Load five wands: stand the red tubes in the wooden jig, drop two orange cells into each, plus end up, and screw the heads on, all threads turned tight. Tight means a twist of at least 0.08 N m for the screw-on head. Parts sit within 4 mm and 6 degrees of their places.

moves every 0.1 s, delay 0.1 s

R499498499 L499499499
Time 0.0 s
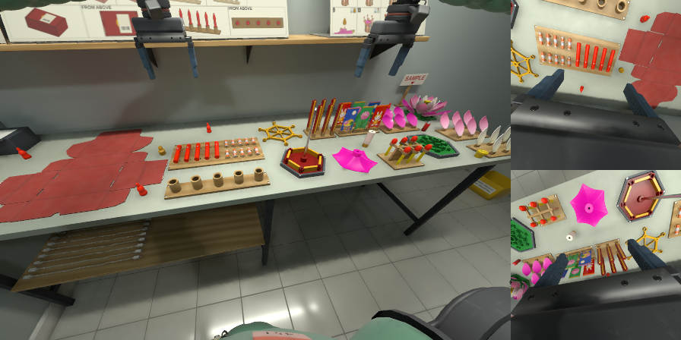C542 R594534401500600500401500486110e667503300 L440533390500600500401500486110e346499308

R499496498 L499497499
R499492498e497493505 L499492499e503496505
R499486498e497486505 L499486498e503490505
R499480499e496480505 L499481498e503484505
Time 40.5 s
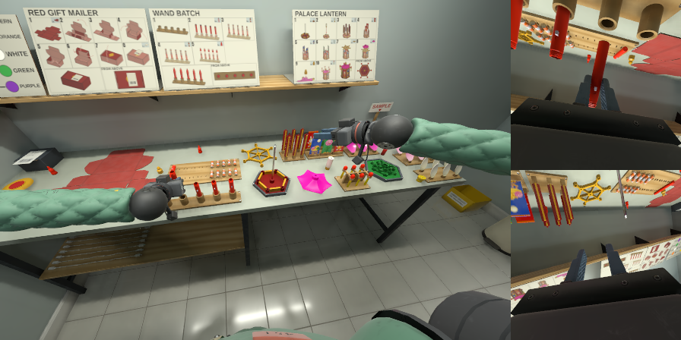C542 R557579389444542571422500438037e688551274 L422617369488544589401500486019e314559281

L499509499501500500500
hold
hold
hold
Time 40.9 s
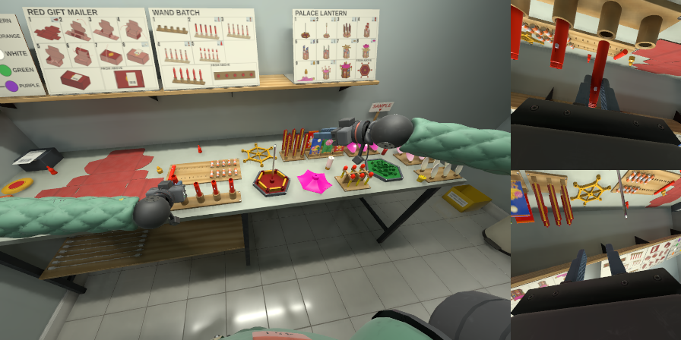C542 R557579389444542571422500438037e688551274 L422621368488542590401500486019e314561281

L499504499499499501500
L499509499
L499512499
L499513499
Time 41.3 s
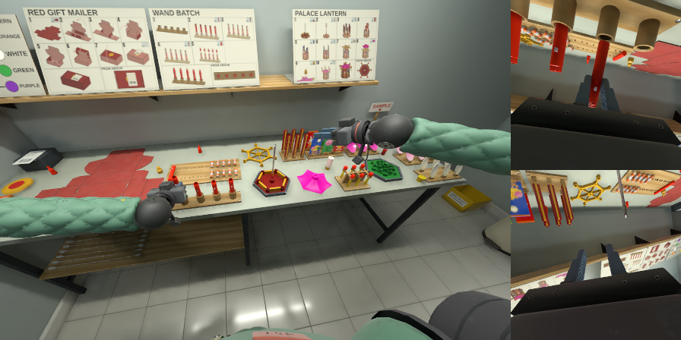C542 R557579389444542571422500438037e688551274 L422623368487543589401499485019e315562282

L499518499e505508507
L499522499e506510508
L499518499e504508506
L499513499
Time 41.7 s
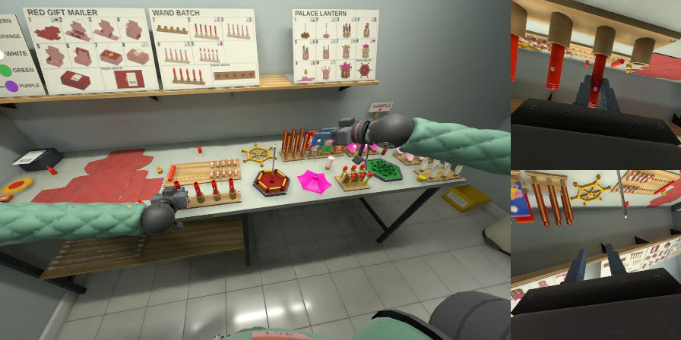C542 R557579389444542571422500438037e688551274 L422631368486543589401499485019e316566284

hold
L500501498
hold
hold
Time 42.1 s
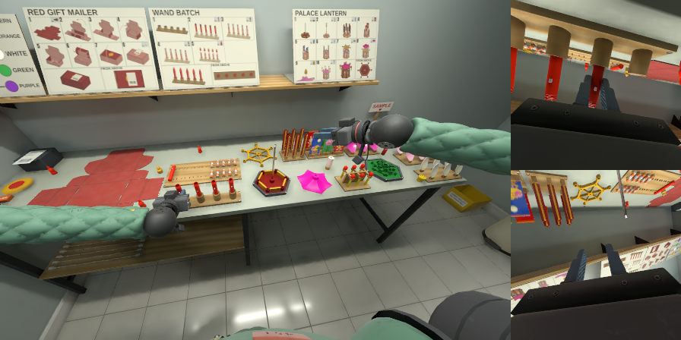C542 R557579389444542571422500438037e688551274 L422634368486542590401499485019e316567284

L499501499500500500513
hold
hold
hold
L499497499
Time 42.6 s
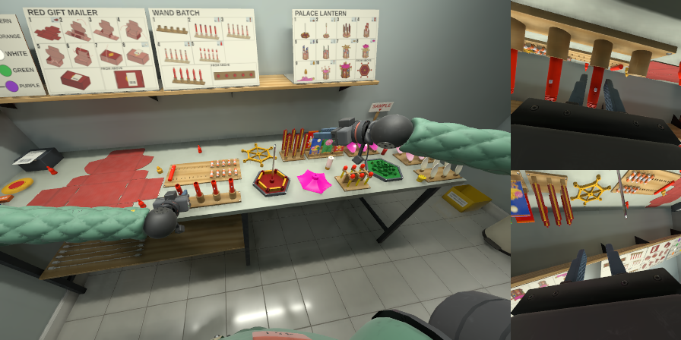C542 R557579389444542571422500438037e688550274 L422634368486542590401499485032e316568284

L499489498
L499479499
L499466500498500499500e497480497
L497461503496500499500e497475496
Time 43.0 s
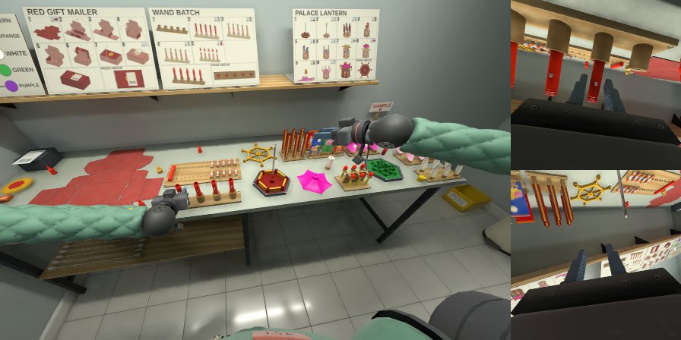C542 R557579389444542571422500438037e688551273 L422630368486542590401499485032e315566283

L492470511490500498500e498473496
L486486519482500497500e498473498
Re499497504 L481501526474500496500e501473502
L479509530470500495500e506475510
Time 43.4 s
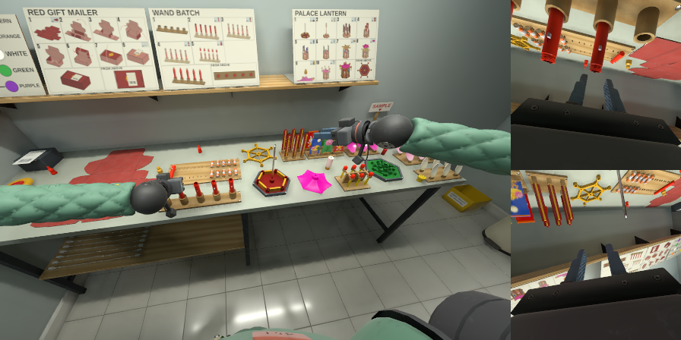C542 R557579389444542571422500438037e688551274 L418619373487556582401499485032e314555281

L477513531468499495500e509478517
L477513530468499495500e510490521
L478511529468500494500e513507525
Re499497505 L477512529466500494500e519508535
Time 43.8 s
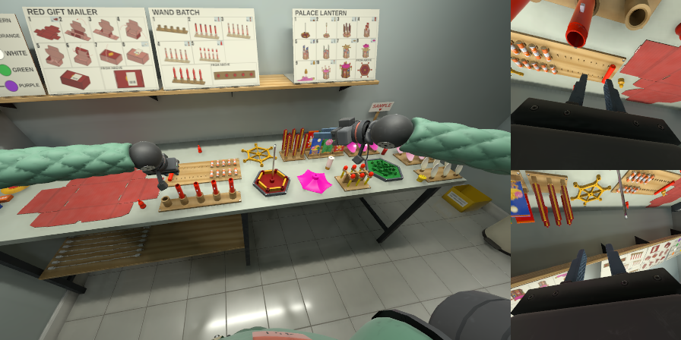C542 R557579389444542571422500438037e688550274 L409625387491587549401499485032e316547285

L475513533462500494500
L474510536461499494500
L476511533462499494500
L478508530466500494500
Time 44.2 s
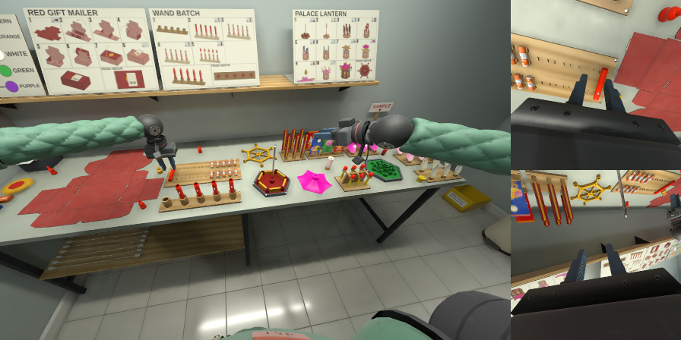C542 R557579389444542571422500438037e688551273 L399630401499600498401499485032e327549302

L482512526474500495500e543516550
L487518520484500498500e537516539
L492521513492500500500
L496519508
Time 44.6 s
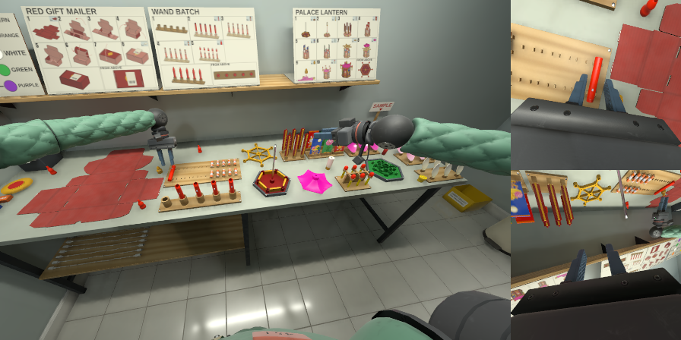C542 R557579388444542571422500438037e688551272 L392636412506591460401500485032e342554320

L498511503
hold
hold
L499499499
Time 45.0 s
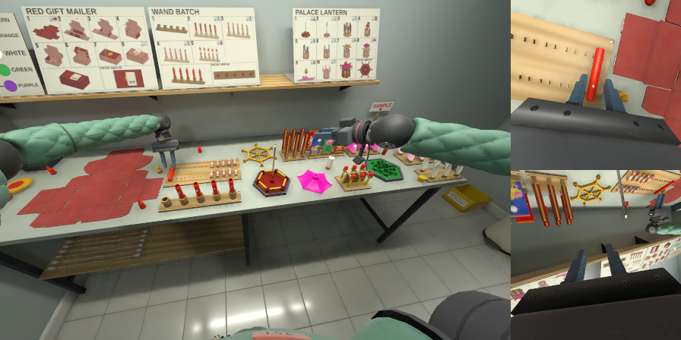C542 R557579388444542571422500438037e688551272 L391641415506590457401500485032e345557323

L499501499
L499508499
L499515500
L500519500501500500500
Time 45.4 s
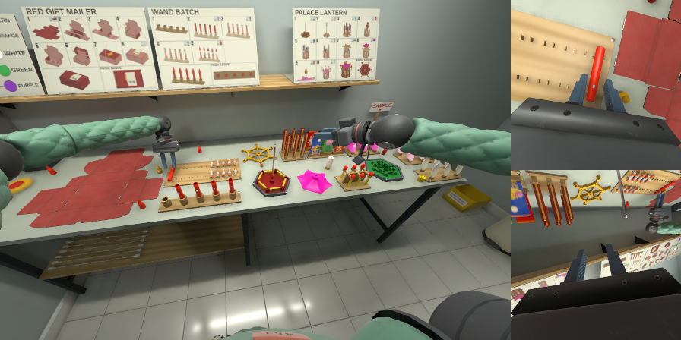C542 R557579389444542571422500438037e688551272 L391644415506590458401499485032e345558323

L500519499
L500510498
L500502499500500499468
hold
